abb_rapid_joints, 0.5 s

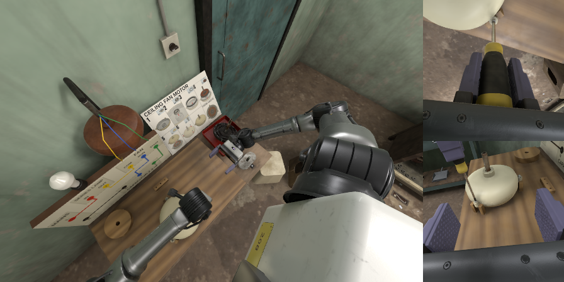R joints -20 60 -28 106 -24 47 -129, 277 -254 1002, 26 96 -9, 97 -26 0, 92. L joints 49 9 -95 118 -131 99 103, 248 -55 1017, 0 0 -100, -8 -100 0, 29. Torso joints 547. Base. Camera 193 -52 1674, 23 -37 -90, -85 -53 0
T_ROB_R: MoveAbsJ [-19.6,59.7,-28.1,106.5,-24.0,46.6,-128.8], vmax, fine, tool0;
T_ROB_R: g_MoveTo 92.2;
T_ROB_L: MoveAbsJ [49.4,9.0,-94.8,118.0,-130.7,99.0,102.8], vmax, fine, tool0;
T_ROB_L: g_MoveTo 28.9;
Set_torso [546.6];
Set_base [0.0,0.0,0.0];

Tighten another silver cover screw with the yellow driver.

T_ROB_R: MoveAbsJ [-19.8,59.9,-28.0,106.6,-23.9,46.5,-128.9], vmax, fine, tool0;
T_ROB_L: MoveAbsJ [62.4,6.6,-106.9,117.9,-123.3,86.7,44.2], vmax, fine, tool0;
T_ROB_L: g_MoveTo 0.0;
Set_base [-0.1,0.0,0.0];
